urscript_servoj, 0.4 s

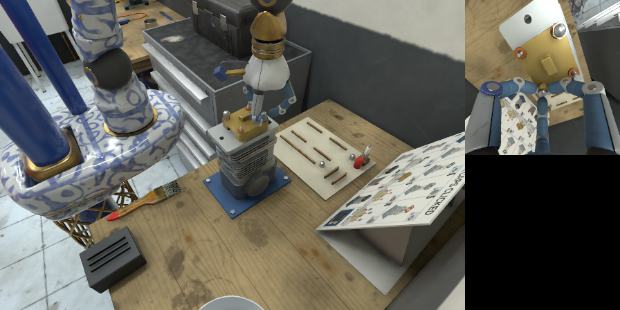R joints 70 13 17 107 -4 60 -82, 293 -335 257, 0 0 -100, 86 52 0, 21, tips 0 -18 133, 16 9 133, -16 9 132. Torso joints 578. Base. Camera -11 -678 622, 36 58 -73, 82 -57 -4
servoj([1.2141, 0.2340, 0.2885, 1.8679, -0.0751, 1.0552, -1.4378])
rq_move(218)
set_thumb([0.000, -0.018, 0.133])
set_index([0.016, 0.009, 0.133])
set_middle([-0.016, 0.009, 0.132])
set_torso([0.578])
set_base([0.000, 0.000, 0.0000])

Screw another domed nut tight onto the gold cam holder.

servoj([1.2104, 0.2345, 0.2835, 1.8679, -0.0734, 1.0545, -1.4099])
rq_move(235)
set_thumb([0.000, -0.013, 0.133])
set_index([0.011, 0.006, 0.133])
set_middle([-0.012, 0.007, 0.132])
